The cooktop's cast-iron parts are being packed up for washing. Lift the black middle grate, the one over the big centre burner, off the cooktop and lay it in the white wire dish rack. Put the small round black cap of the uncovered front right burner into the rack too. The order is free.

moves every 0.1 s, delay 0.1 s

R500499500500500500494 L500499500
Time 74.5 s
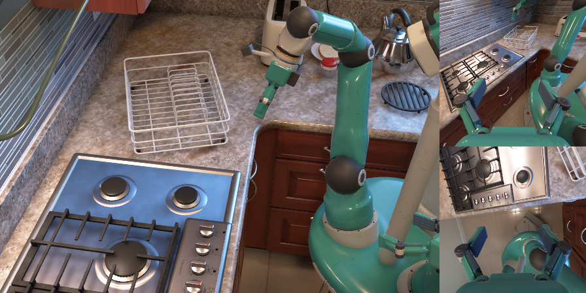C542 R527695499465592483526527593096e592683546 L585691403440535572580515559096e676675407

R496505501501500500500
R489515501502499501500
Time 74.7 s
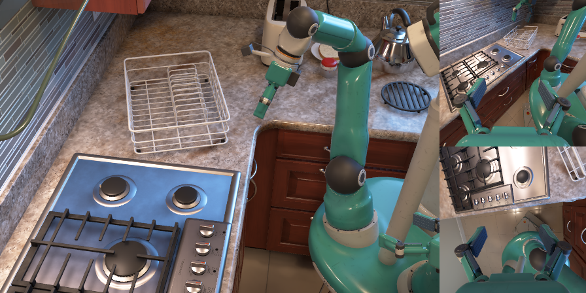C542 R527695499465592483526527593095e592683546 L585691403440535572580515559096e676675407

R482526501503497501500
R476534502504496502500
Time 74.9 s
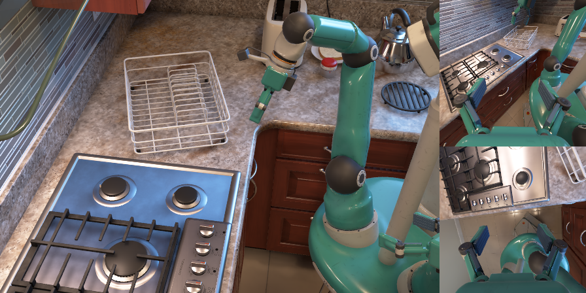C542 R524700499465592484524526594090e594682545 L585691403440535572580515559096e676675407

R471539503505496502500
R470542503506496502500
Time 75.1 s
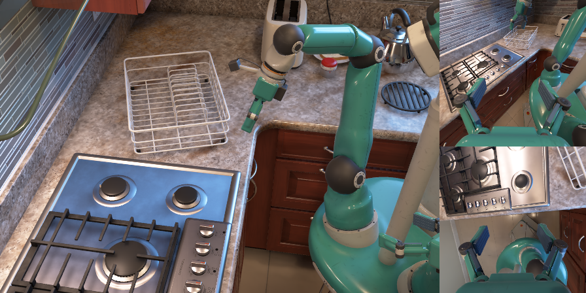C542 R518708500464592486521523595090e597680541 L585691403440535572580515559096e676675407

R470543503506496503500
R470543503506496503500
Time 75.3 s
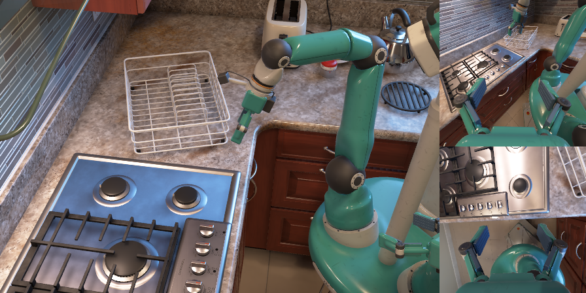C542 R511717500464593489518519597090e597678536 L585691403440535572580515559096e676675407

R470542504506496503500
R469542503506496502500
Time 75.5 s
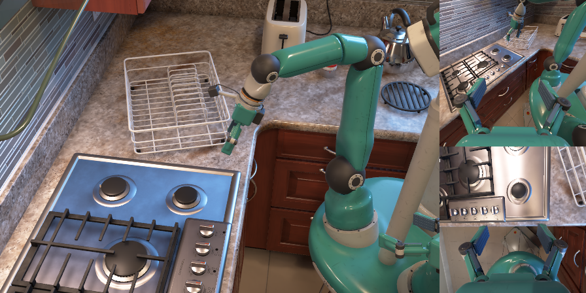C542 R503729501462592493514514598090e593675530 L585691403440535572580515559096e676675407

R469542503506496502500
R470543503506495502500
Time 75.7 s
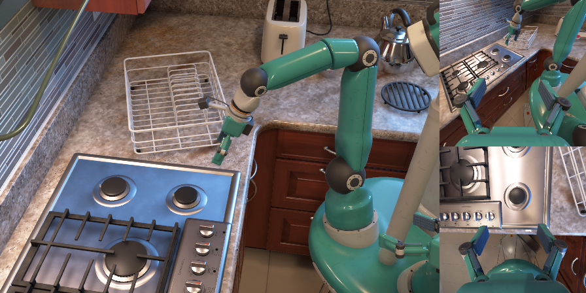C542 R498736502462592495512511599090e590674528 L585691403440535572580515559096e676675407

R471542503506495502500
R471540503506496502500
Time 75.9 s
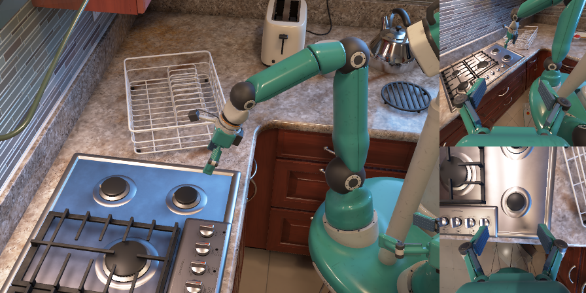C542 R492745503462592497508506599090e583673526 L585691403440535572580515559096e676675407

R476534502505497502500
R482525501503498502500
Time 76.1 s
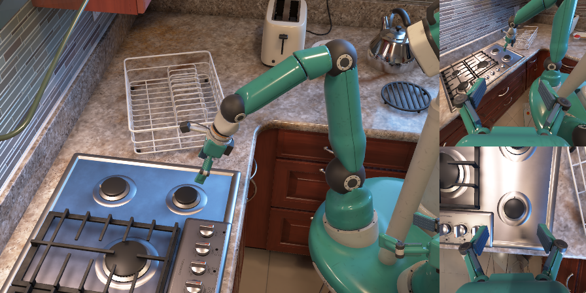C542 R486754503461592500506502600090e574673523 L585691403440535572580515559096e676675407

R490513500502499502500
R496504500501499501500
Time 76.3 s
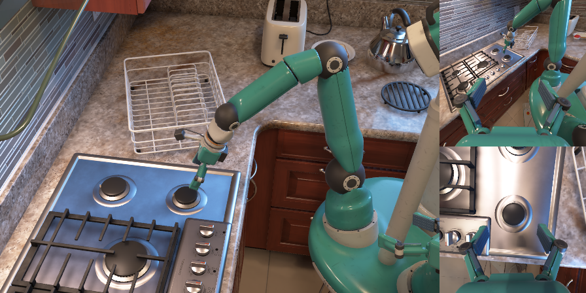C542 R482759503460592502504500600090e568674522 L585691403440535572580515559096e676675407

hold
hold
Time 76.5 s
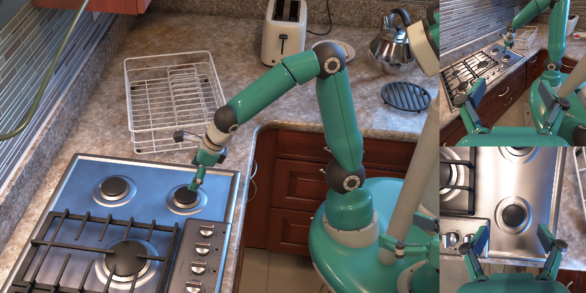C542 R482760503460591501504500600090e567675522 L585691403440535572580515559096e676675407

hold
hold
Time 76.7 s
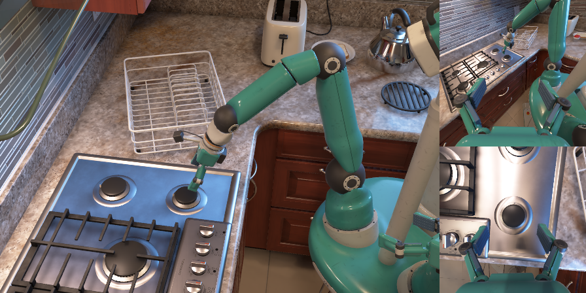C542 R482759503459591501504500600090e567675522 L585691403440535572580515559096e676675407

hold
R501498501
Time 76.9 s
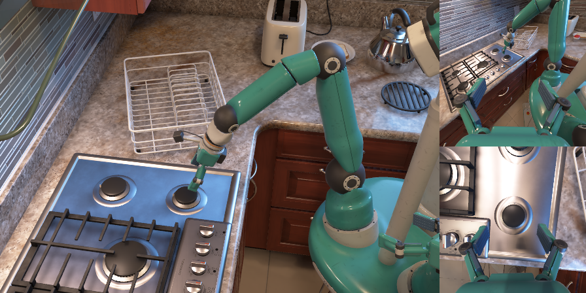C542 R482759503459591501504500600090e567675522 L585691403440535572580515559096e676675407

hold
hold
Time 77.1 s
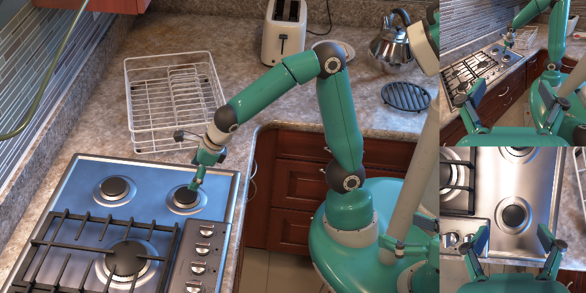C542 R482759503459591501504500600090e567674522 L585691403440535572580515559096e676675407

hold
R496507500
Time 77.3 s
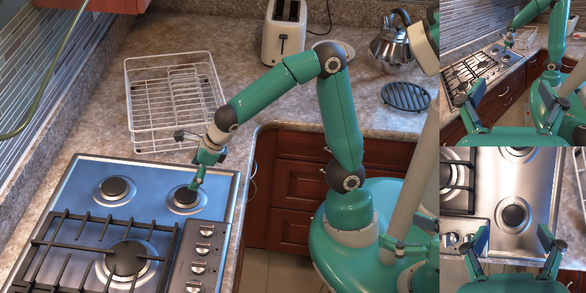C542 R482759504459591501504500600090e568674522 L585691403440535572580515559096e676675407

R491517501
R488526501
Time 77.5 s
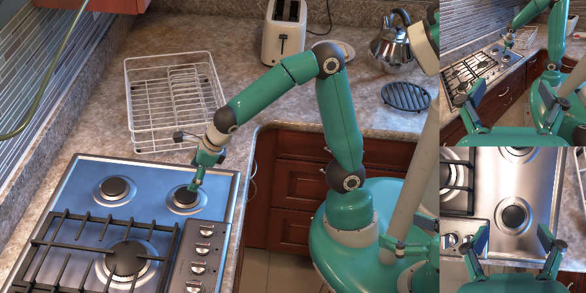C542 R481761504459591501504500600090e567675522 L586691403440535572580515559096e676675407

R487529501
R490527501
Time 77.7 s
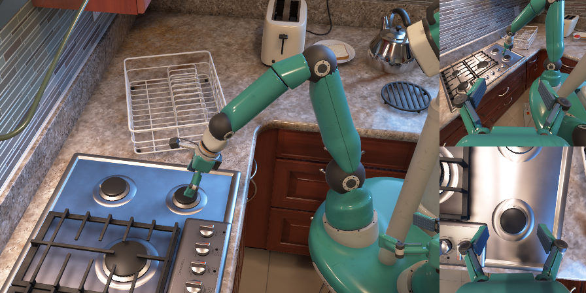C542 R477770504460592501504500600090e559677521 L585691403440535572580515559096e676675407

R494522501
R497518500
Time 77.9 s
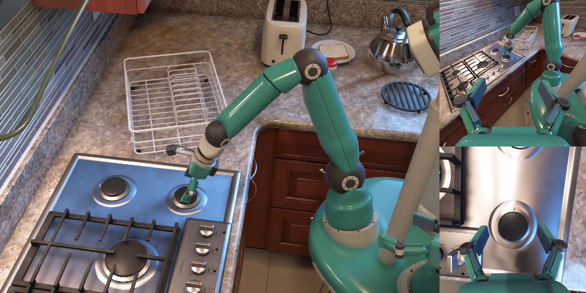C542 R476774504460592501504500600090e556678520 L585691403440535572580515559096e676675407

R498514500500500500460
R499508500500500500460
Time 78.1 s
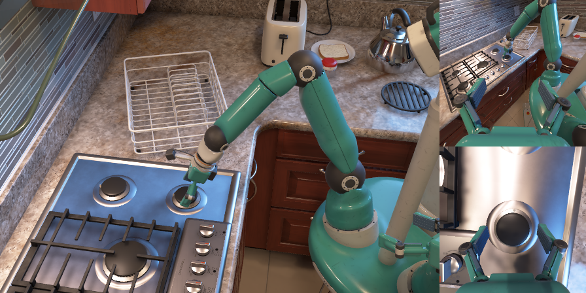C542 R476778504460591501503500600090e553679520 L585691403440535572580515559096e676675407

R500502501500500500460
R500499501500500500460
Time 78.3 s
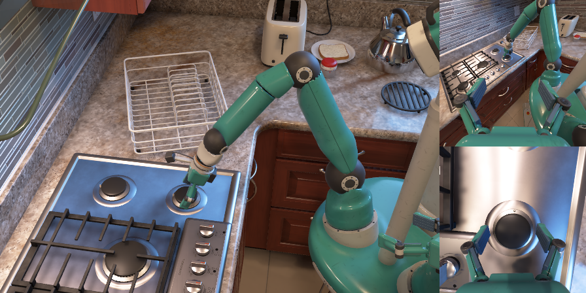C542 R475779504460592501503500600082e552680520 L585691403440535572580515559096e676675407

R500499500500500500460
R500499500500500500460
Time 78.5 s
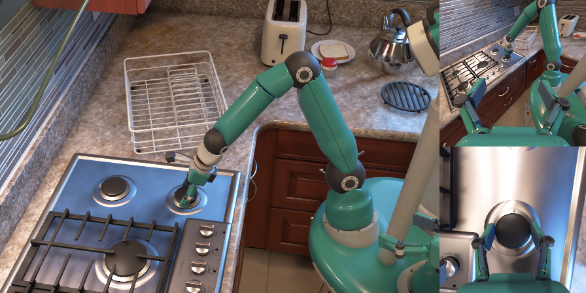C542 R475779504460592501503500600067e552680520 L585691403440535572580515559096e676675407

R500499500500500500490
R500499500500500500490
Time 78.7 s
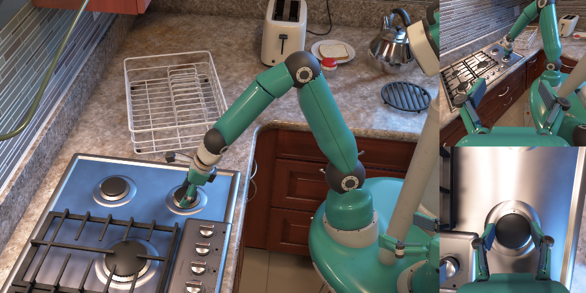C542 R475779504460592501503500600066e552680520 L585691403440535572580515559096e676675407

R500499500500500500490
hold
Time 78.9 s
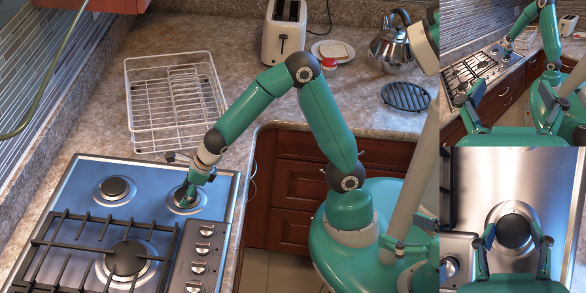C542 R475779504460592501503500600066e552680520 L585691403440535572580515559096e676675407

hold
R500490501
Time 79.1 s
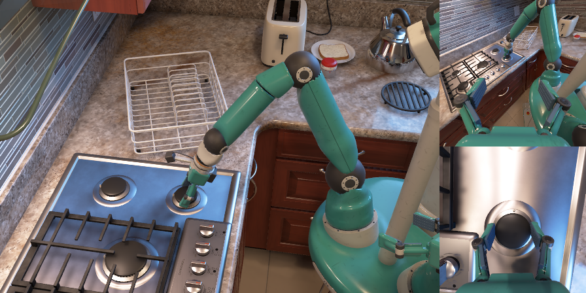C542 R475779504460592501503500600066e552680520 L585691403440535572580515559096e676675407

R499480503500501500500
R495473512500503501500
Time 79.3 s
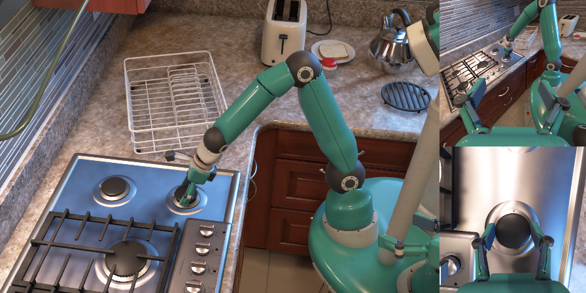C542 R475777504460592501504500600066e552680520 L585691403440535572580515559096e676675407

R491470522500506500500
R487468530500508500500
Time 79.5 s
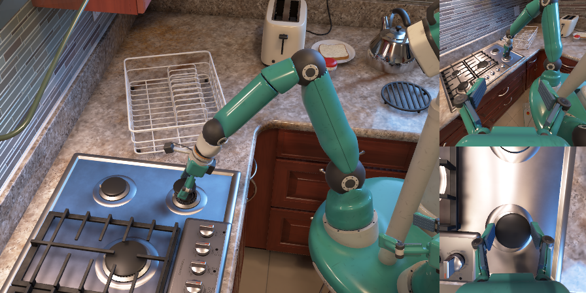C542 R473769509460591503508500600066e556678521 L585691403440535572580515558096e676675407

R485466534500508500500
R485466537501509500500
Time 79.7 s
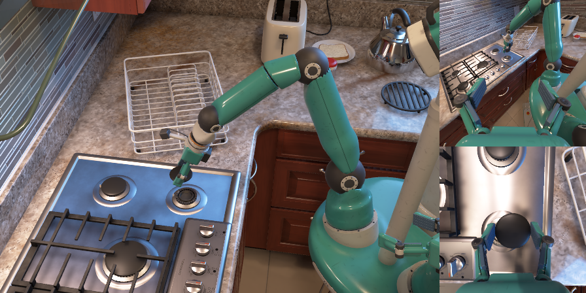C542 R470763516460592505514500599066e558678522 L585691403440535572580515559096e676675407

R484466538501509500500
R483470540500510500500
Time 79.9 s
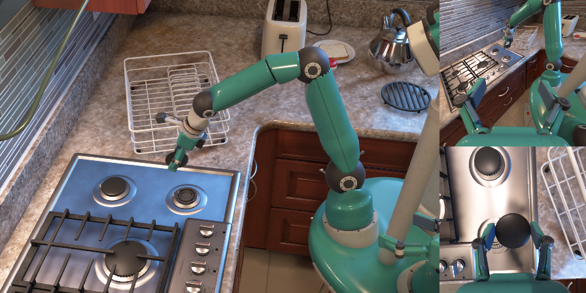C542 R468757522461592508519500598066e558678522 L585691403440535572580515559096e676675407

R482475543500510500500
R481481545501511501500
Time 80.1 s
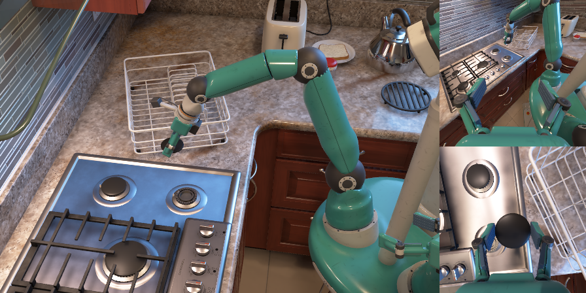C542 R464751531461592510527501596066e556678523 L585691403440535572580515559096e676675407

R481485546501512501500
R480491547501512500500
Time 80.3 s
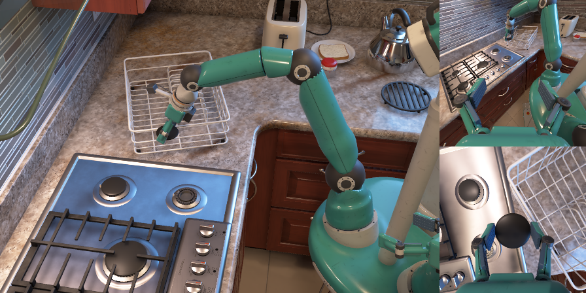C542 R460748541462592514534500594066e553680524 L585691403440535572580515559096e676675407

R480495548501512500500
R479498548501512501500
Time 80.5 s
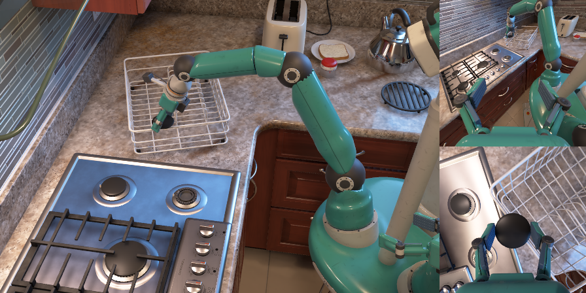C542 R456746551464592517543500591066e548684526 L585691403440535572580515559096e676675407

R480499548500511501500
R480499547500511500500
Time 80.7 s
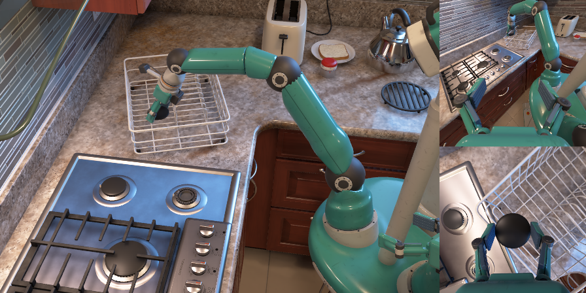C542 R451746562465592520550500586066e542689528 L585691403440535572580515559096e676675407

R481499544501511500500
R485499535501509501500
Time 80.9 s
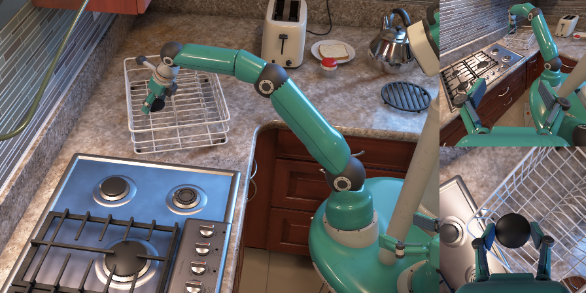C542 R447746572468592522557500582066e534696531 L585691403440535572580515559096e676675407

R489498524501506501500
R495497513501503501500
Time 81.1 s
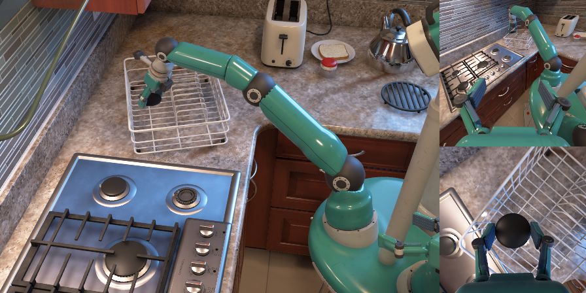C542 R444747579469592524562500578066e528706534 L585691403440535572580515559096e676675407

hold
hold
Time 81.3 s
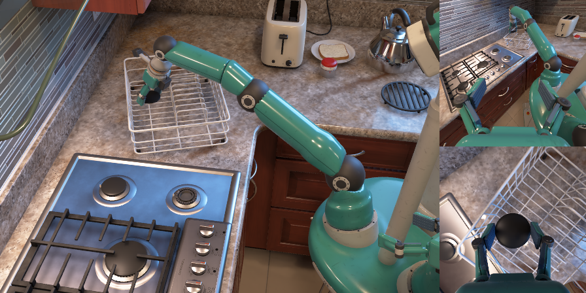C542 R443747581469592525563500577066e524712535 L585691403440535572580515559096e676675407

hold
hold
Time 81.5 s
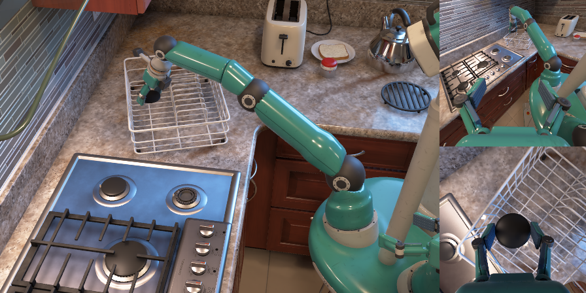C542 R444746581469591526563500577066e524711535 L585691403440535572580515559096e676675407

hold
R500511500
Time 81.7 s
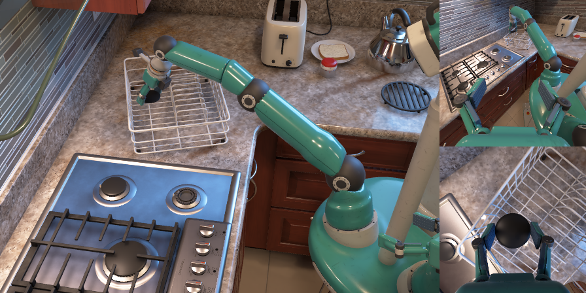C542 R443746581469591526563500578066e524711535 L585691403440535572580515559096e676675407

R499525499
R499538499
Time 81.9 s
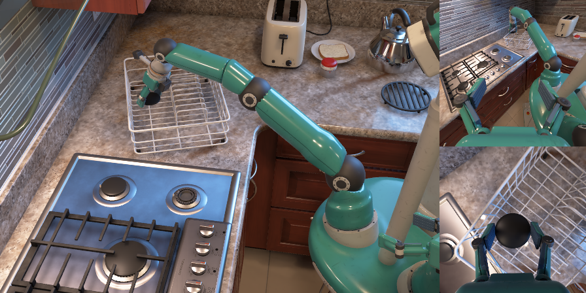C542 R443750581469591526563500578066e525710535 L585691403440535572580515559096e676675407

R499545499
R500542499
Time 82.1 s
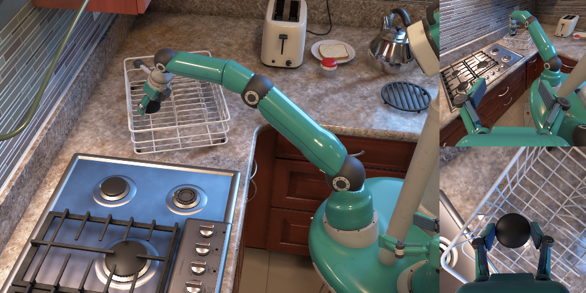C542 R443759580469591526563500578066e526708536 L585691403440535572580515558096e676675407

R500534500
R501525500
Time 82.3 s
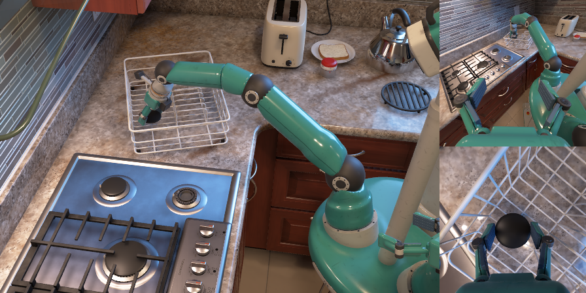C542 R443768580469591526563500578066e527709536 L585691403440535572580515559096e676675407

R501518500500500500516
R500509500
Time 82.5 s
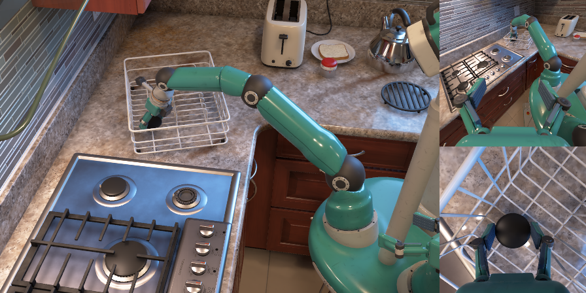C542 R443775580469591526563500578066e526710537 L585691403440535572580515559096e676675407

hold
hold
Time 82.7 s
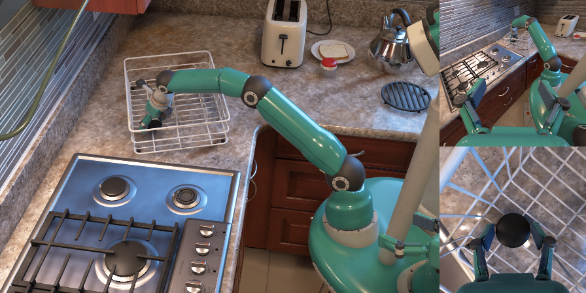C542 R443775580468591526563500577075e526710537 L585691403440535572580515559096e676675407

hold
hold
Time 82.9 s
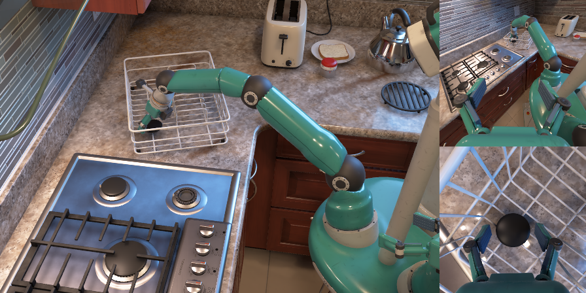C542 R443775580468591526563500577082e526710537 L585691403440535572580515559096e676675407

hold
hold
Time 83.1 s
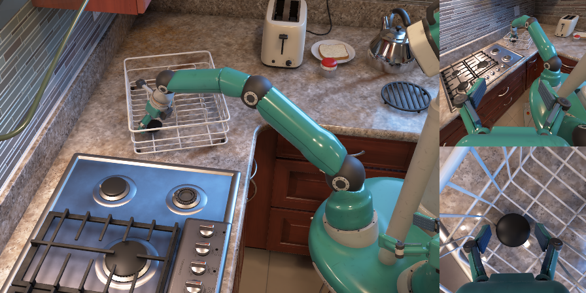C542 R443775580469591526563500577082e526710537 L585691403440535572580515559096e676675407

R501486500
R501473500
